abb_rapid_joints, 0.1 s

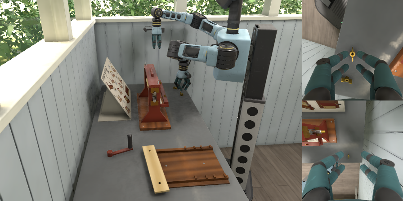R joints 111 41 -96 76 -77 101 -76, 543 -243 321, 0 0 -100, 38 -92 0, 38, tips 19 -28 131, 19 27 131, -19 27 131, -19 -27 131. L joints 90 -18 -113 78 -85 68 136, 330 -159 58, 0 0 -100, 75 66 0, 17, tips 19 16 131, 19 -17 131, -19 -17 131, -19 17 131. Torso joints 673. Base. Camera 79 1365 705, 27 -86 -44, -95 -30 0
T_ROB_R: MoveAbsJ [110.7,40.7,-96.0,76.4,-76.7,100.8,-76.4], vmax, fine, tool0;
T_ROB_R: g_MoveTo 38.4;
T_ROB_R: Set_thumb [18.6,-27.7,130.8];
T_ROB_R: Set_index [18.6,26.9,130.7];
T_ROB_R: Set_middle [-18.6,27.0,130.8];
T_ROB_R: Set_ring [-18.6,-27.5,131.3];
T_ROB_L: MoveAbsJ [90.3,-18.1,-112.6,77.7,-85.0,67.9,136.4], vmax, fine, tool0;
T_ROB_L: g_MoveTo 16.9;
T_ROB_L: Set_thumb [18.5,16.4,130.8];
T_ROB_L: Set_index [18.6,-16.7,130.9];
T_ROB_L: Set_middle [-18.6,-16.9,131.2];
T_ROB_L: Set_ring [-18.6,16.6,131.1];
Set_torso [673.3];
Set_base [0.0,0.0,0.0];

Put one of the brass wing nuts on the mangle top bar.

T_ROB_R: g_MoveTo 38.6;
T_ROB_R: Set_thumb [18.6,-27.8,130.8];
T_ROB_R: Set_index [18.6,26.6,130.6];
T_ROB_R: Set_middle [-18.6,26.7,130.8];
T_ROB_R: Set_ring [-18.6,-27.2,130.9];
T_ROB_L: MoveAbsJ [88.3,-18.9,-114.1,76.0,-86.0,66.9,135.9], vmax, fine, tool0;
T_ROB_L: g_MoveTo 17.1;
T_ROB_L: Set_index [18.6,-16.3,130.9];
T_ROB_L: Set_middle [-18.6,-16.4,131.2];
T_ROB_L: Set_ring [-18.6,16.3,131.1];
Set_base [0.0,0.1,0.0];
